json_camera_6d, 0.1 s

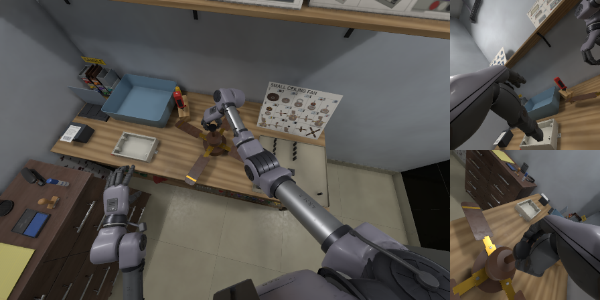R -66 -121 801, -1 39 92, -100 5 -3, 37, tips 15 22 124, 23 74 126, 5 74 125, -12 65 122, -32 66 110. L -355 122 589, -10 -35 93, 10 93 36, 96, tips 15 12 123, 26 -105 124, 5 -106 125, -16 -106 122, -40 -102 103. Base. Head -18 66. Camera 915, 0 -41 -91
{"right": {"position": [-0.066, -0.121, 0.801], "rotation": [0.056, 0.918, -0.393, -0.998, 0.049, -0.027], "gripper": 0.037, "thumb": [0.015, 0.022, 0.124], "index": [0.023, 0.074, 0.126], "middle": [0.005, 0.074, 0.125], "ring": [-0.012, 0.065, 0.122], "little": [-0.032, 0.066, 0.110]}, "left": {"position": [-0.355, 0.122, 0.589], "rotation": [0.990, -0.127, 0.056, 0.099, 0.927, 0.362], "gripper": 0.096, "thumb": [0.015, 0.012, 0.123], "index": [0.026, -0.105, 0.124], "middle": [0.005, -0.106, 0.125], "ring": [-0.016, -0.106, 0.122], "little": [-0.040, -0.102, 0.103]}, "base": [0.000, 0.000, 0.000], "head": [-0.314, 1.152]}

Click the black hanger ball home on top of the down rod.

{"right": {"position": [-0.063, -0.112, 0.810], "rotation": [0.056, 0.914, -0.402, -0.998, 0.052, -0.021], "gripper": 0.022, "thumb": [0.019, 0.061, 0.108], "index": [0.021, 0.048, 0.118], "middle": [0.005, 0.060, 0.121], "ring": [-0.013, 0.065, 0.122], "little": [-0.032, 0.066, 0.110]}, "left": {"position": [-0.355, 0.123, 0.588], "rotation": [0.990, -0.128, 0.055, 0.099, 0.927, 0.360], "gripper": 0.096, "thumb": [0.015, 0.012, 0.123], "index": [0.026, -0.105, 0.124], "middle": [0.005, -0.106, 0.125], "ring": [-0.016, -0.106, 0.122], "little": [-0.040, -0.102, 0.103]}, "base": [0.000, 0.000, 0.000], "head": [-0.312, 1.152]}
